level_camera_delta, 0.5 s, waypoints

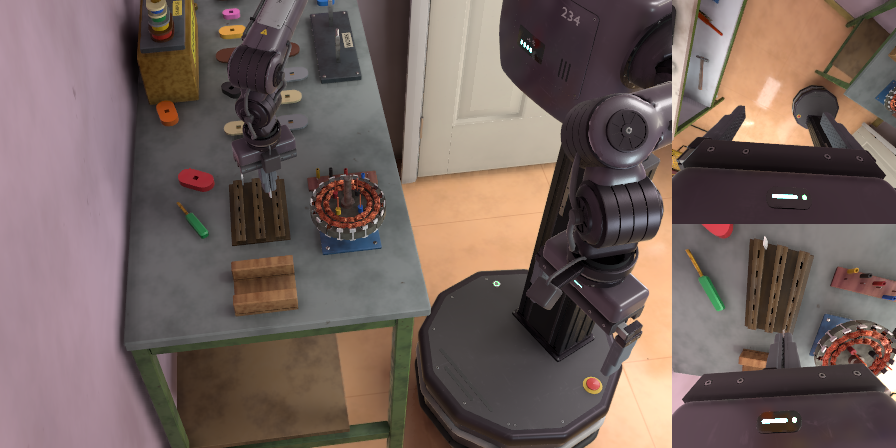R -161 1142 1070, 0 100 0, 91 0 41, 1. L 258 801 514, 0 100 0, -53 0 85, 110. Base. Camera 1269, -2 76 65, 100 3 0

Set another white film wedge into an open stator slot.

R580483448500457499499 L500500500 B500500500
